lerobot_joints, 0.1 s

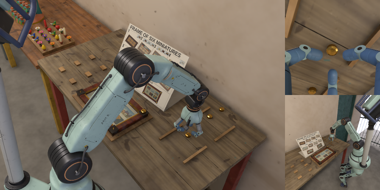R joints 34 31 94 9 46 -101, 419 -297 44, 1 1 -100, 48 88 1, 38, tips 0 -27 133, 24 14 133, -23 14 132. Torso joints 220. Base. Camera -453 -441 1075, 67 29 -69, 41 -91 1
{"j1.pos": 34.5, "j2.pos": 31.3, "j3.pos": 94.3, "j4.pos": 8.8, "j5.pos": 46.5, "j6.pos": -101.4, "grip.pos": 27, "thumb_x.pos": 0.0, "thumb_y.pos": -27.3, "thumb_z.pos": 133.1, "index_x.pos": 23.8, "index_y.pos": 13.9, "index_z.pos": 132.7, "middle_x.pos": -23.1, "middle_y.pos": 13.5, "middle_z.pos": 132.4, "t1.pos": 220.0, "forward.pos": 0.0, "left.pos": 0.0, "turn_left.pos": 0.0}

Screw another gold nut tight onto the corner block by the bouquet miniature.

{"j1.pos": 34.3, "j2.pos": 31.3, "j3.pos": 94.6, "j4.pos": 8.7, "j5.pos": 46.0, "j6.pos": -100.9, "grip.pos": 27, "thumb_x.pos": 0.0, "thumb_y.pos": -27.2, "thumb_z.pos": 132.3, "index_x.pos": 23.8, "index_y.pos": 14.0, "index_z.pos": 132.6, "middle_x.pos": -22.7, "middle_y.pos": 14.3, "middle_z.pos": 132.3, "t1.pos": 220.1, "forward.pos": 0.0, "left.pos": 0.0, "turn_left.pos": 0.0}
